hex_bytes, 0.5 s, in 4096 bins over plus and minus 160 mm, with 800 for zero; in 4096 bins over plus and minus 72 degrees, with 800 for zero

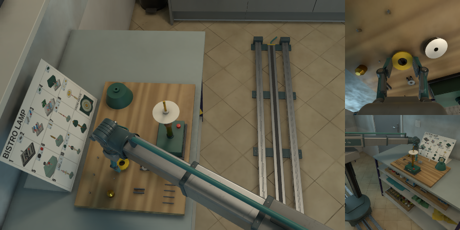R -289 1172 534, 0 100 0, 47 0 88, 49. Base. Camera 1218, -7 85 53, 100 8 0

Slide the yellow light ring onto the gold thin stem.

7F881270980080080098F800800800
